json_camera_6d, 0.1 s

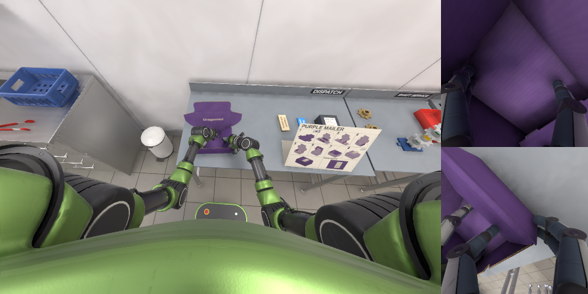R 54 -2 963, -20 25 95, 74 68 -2, 57, tips 0 -35 145, 12 40 147, -12 40 147. L -76 -34 1021, -8 37 92, 76 -58 30, 126, tips 0 75 145, 12 -74 147, -12 -74 146. Base. Camera 916, 0 -44 -90
{"right": {"position": [0.054, -0.002, 0.963], "rotation": [0.647, -0.694, 0.316, 0.736, 0.676, -0.021], "gripper": 0.057, "thumb": [0.000, -0.035, 0.145], "index": [0.012, 0.040, 0.147], "middle": [-0.012, 0.040, 0.147]}, "left": {"position": [-0.076, -0.034, 1.021], "rotation": [-0.650, -0.723, 0.234, 0.756, -0.580, 0.304], "gripper": 0.126, "thumb": [0.000, 0.075, 0.145], "index": [0.012, -0.074, 0.147], "middle": [-0.012, -0.074, 0.146]}, "base": [0.000, 0.000, 0.000]}

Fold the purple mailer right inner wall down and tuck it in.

{"right": {"position": [0.056, 0.002, 0.967], "rotation": [0.656, -0.704, 0.271, 0.743, 0.665, -0.074], "gripper": 0.053, "thumb": [0.000, -0.035, 0.146], "index": [0.012, 0.035, 0.147], "middle": [-0.012, 0.035, 0.147]}, "left": {"position": [-0.077, -0.026, 1.027], "rotation": [-0.648, -0.724, 0.237, 0.758, -0.580, 0.299], "gripper": 0.117, "thumb": [0.000, 0.074, 0.146], "index": [0.012, -0.074, 0.147], "middle": [-0.012, -0.066, 0.149]}, "base": [0.000, 0.000, 0.000]}
